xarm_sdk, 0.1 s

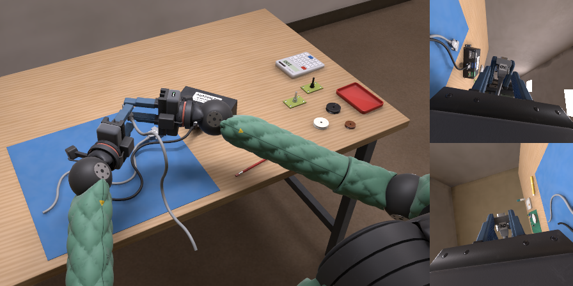R 827 383 195, 43 90 5, 0 5 -100, 31. L 793 395 195, 82 -58 -3, 0 -5 100, 46. Camera -109 539 948, 68 -28 -68, -36 -93 2
right.set_servo_cartesian([826.7, 383.2, 194.6, -87.3, 1.5, -25.2])
right.set_gripper_position(237)
left.set_servo_cartesian([792.9, 394.6, 194.6, 91.7, -2.0, 54.7])
left.set_gripper_position(354)

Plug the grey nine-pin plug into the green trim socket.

right.set_servo_cartesian([826.6, 383.2, 194.8, -87.3, 1.6, -25.3])
right.set_gripper_position(163)
left.set_servo_cartesian([795.8, 390.9, 194.5, 91.7, -2.0, 54.7])
